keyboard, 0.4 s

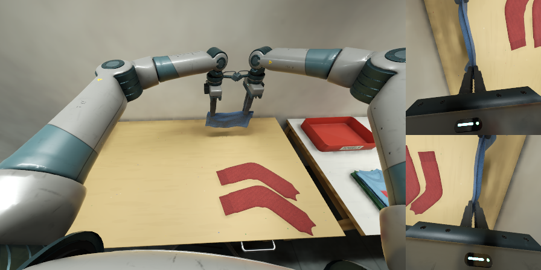R 224 452 570, 0 100 -1, -8 1 100, 7. L 50 452 556, 0 100 0, 8 0 -100, 6. Base. Head 5 48. Camera 1472, 0 75 67, 100 0 0

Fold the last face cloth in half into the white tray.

R> x1 L> x1 B -10 124 1.9
